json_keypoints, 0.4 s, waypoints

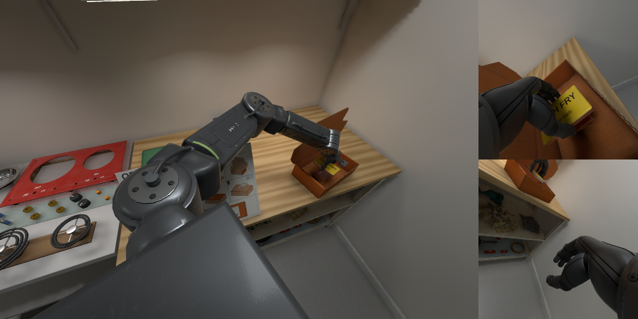R 415 -235 917, 19 8 -98, 90 40 20, 26, tips 13 20 104, 17 59 105, 4 58 105, -10 59 102, -23 61 92. L 676 210 955, 0 -1 -100, -100 1 0, 51, tips 14 -3 105, 18 -66 105, 3 -66 105, -11 -66 102, -23 -62 92. Base. Head 55 48. Camera 99 64 1494, 38 55 -74, 82 -57 0
{"right": {"points": [392.8, -244.9, 1034.1, 394.9, -244.3, 912.0, 435.8, -226.2, 921.3], "thumb": [12.7, 20.1, 104.4], "index": [17.3, 58.7, 104.9], "middle": [3.7, 58.1, 105.5], "ring": [-10.3, 59.0, 102.0], "little": [-23.1, 61.0, 91.9]}, "left": {"points": [675.7, 210.8, 1075.2, 640.9, 210.7, 955.0, 711.5, 209.7, 955.3], "thumb": [14.1, -2.9, 104.5], "index": [17.8, -66.0, 105.4], "middle": [3.0, -66.2, 105.3], "ring": [-10.7, -66.2, 101.9], "little": [-23.3, -61.7, 92.0]}, "base": [0.0, 0.0, 0.000], "head": [0.959, 0.837]}

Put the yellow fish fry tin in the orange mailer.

{"right": {"points": [392.1, -245.0, 1034.1, 394.1, -244.5, 911.9, 435.3, -226.3, 921.3], "thumb": [13.1, 19.6, 104.3], "index": [17.7, 58.6, 105.0], "middle": [3.7, 58.3, 105.8], "little": [-23.0, 61.4, 91.7]}, "left": {"points": [696.3, 208.6, 1074.5, 672.5, 211.8, 953.6, 728.5, 209.5, 955.5], "thumb": [13.9, -28.1, 102.3], "index": [17.4, -53.3, 103.5], "middle": [3.3, -59.7, 104.1], "ring": [-10.6, -63.2, 101.3], "little": [-23.3, -61.5, 92.0]}, "base": [-0.1, 0.1, 0.000], "head": [0.956, 0.837]}
